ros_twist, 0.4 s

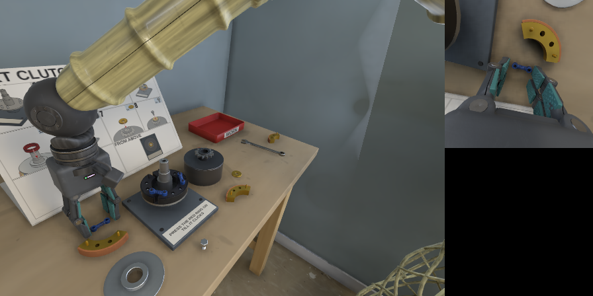R 971 -256 18, 0 0 -100, 74 67 0, 46. Camera 804 76 375, -20 -84 -50, -98 18 10

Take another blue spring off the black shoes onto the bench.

twist: {linear: {x: -0.001, y: 0.001, z: 0.044}, angular: {x: 0.00, y: 0.00, z: 0.00}}
gripper: {position: 0.046}
